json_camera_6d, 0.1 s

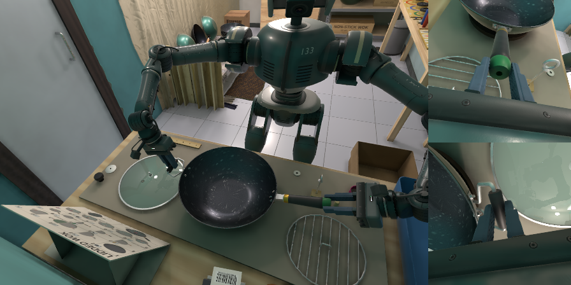R -158 83 858, 39 74 55, -84 4 54, 17. L 330 176 660, -76 15 64, 39 -68 62, 31. Base. Camera 748, -10 -71 -69
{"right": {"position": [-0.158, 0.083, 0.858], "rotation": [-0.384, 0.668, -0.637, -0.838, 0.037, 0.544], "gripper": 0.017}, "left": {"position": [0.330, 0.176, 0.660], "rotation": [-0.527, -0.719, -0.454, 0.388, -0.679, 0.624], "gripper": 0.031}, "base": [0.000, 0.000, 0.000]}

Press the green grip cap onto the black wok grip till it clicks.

{"right": {"position": [-0.153, 0.085, 0.858], "rotation": [-0.379, 0.670, -0.638, -0.830, 0.060, 0.555], "gripper": 0.013}, "left": {"position": [0.327, 0.175, 0.663], "rotation": [-0.522, -0.719, -0.459, 0.389, -0.680, 0.622], "gripper": 0.000}, "base": [0.000, 0.000, 0.000]}
